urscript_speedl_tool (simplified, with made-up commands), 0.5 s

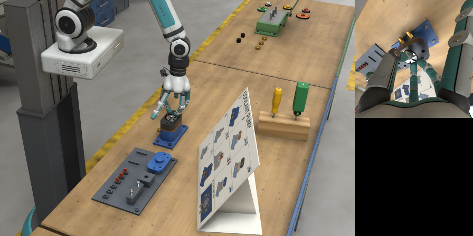R 11 914 1450, -7 99 -12, 92 2 -38, 16, tips 0 -16 146, 110 -36 131, 9 13 146, -10 13 147, -110 -36 132. Base. Camera 1020, 1 55 84, 100 -3 0

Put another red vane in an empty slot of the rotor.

speedl(in_tool([-0.101, -0.016, -0.026, -0.04, 0.03, -0.42]), a=5)
rq_move(228)
set_thumb([0.000, 0.000, 0.000])
set_index([0.002, 0.000, -0.001])
set_middle([0.000, 0.000, 0.000])
set_ring([0.000, 0.000, 0.000])
set_little([0.002, 0.000, 0.003])
set_base([0.000, 0.000, 0.000])
